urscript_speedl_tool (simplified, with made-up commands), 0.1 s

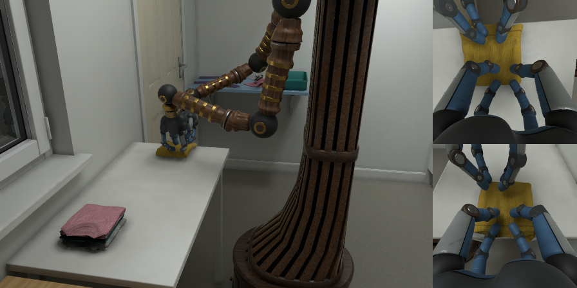R -181 688 1712, -16 57 -80, -62 58 54, 35, tips 0 -29 179, 28 0 179, 2 26 177, -27 -2 178. L -176 665 1603, 9 94 33, 85 -24 47, 38, tips 0 29 178, 29 0 179, 0 -29 179, -29 1 179. Base. Camera 1521, 0 38 92, 100 1 0

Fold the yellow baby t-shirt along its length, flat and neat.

right: speedl(in_tool([0.000, 0.000, 0.000, 0.00, 0.00, 0.00]), a=5)
right: rq_move(203)
right: set_thumb([0.000, 0.000, 0.000])
right: set_index([0.000, 0.000, 0.000])
right: set_middle([0.000, 0.000, 0.000])
right: set_ring([0.000, 0.000, 0.000])
left: speedl(in_tool([-0.016, -0.011, 0.055, 0.00, 0.00, 0.00]), a=5)
left: rq_move(205)
left: set_thumb([0.000, 0.000, 0.000])
left: set_index([0.000, 0.000, 0.000])
left: set_middle([0.000, 0.000, 0.000])
left: set_ring([0.000, 0.000, 0.000])
set_base([0.000, 0.000, 0.00])
